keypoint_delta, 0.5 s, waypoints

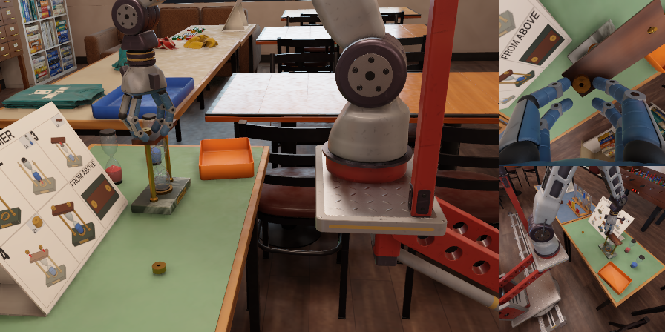R -235 351 1047, 0 100 0, 73 0 69, 32, tips 19 -24 146, 18 24 146, -18 23 147, -18 -23 147. Base. Camera 1337, -1 39 92, 100 3 0

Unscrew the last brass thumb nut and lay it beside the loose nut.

R496500496511500524489500476t500504500i500493500m500492500r500508500 B500501500
